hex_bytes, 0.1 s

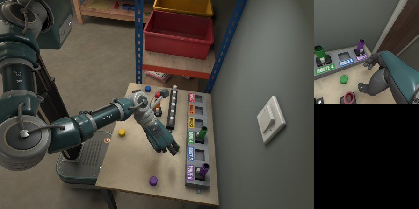R 89 658 381, 28 94 19, 58 0 -82, 48, tips 15 16 124, 24 78 125, 6 78 125, -10 40 66, -21 39 60. Base. Camera 786, 5 75 66, 100 -7 0

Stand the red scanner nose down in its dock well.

8317807F88437C873380E800800800800800800800800800800800800800800800800800800
